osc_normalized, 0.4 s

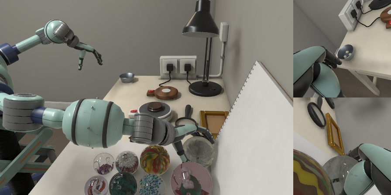R 535 -807 42, 35 -41 -84, 92 30 24, 95, tips 15 -5 125, 22 108 123, 3 102 126, -12 99 121. L 507 -45 144, 0 0 -100, -100 0 0, 96, tips 15 12 123, 21 -106 124, 4 -106 125, -13 -107 122. Camera 137 -1175 509, 48 76 -45, 83 -56 -6

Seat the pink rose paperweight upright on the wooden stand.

[0.001, 0.002, 0.037, 0.000, 0.000, 0.000, -0.67, 0.000, 0.000, 0.000, 0.000, 0.000, 0.000, 0.000, 0.000, 0.000, -0.001, -0.026, 0.006, 0.000, 0.000, 0.000, 0.000, 0.000, 0.000, -1.00, 0.000, 0.000, 0.000, 0.000, 0.000, 0.000, 0.000, 0.000, 0.000, 0.000, 0.000, 0.000]
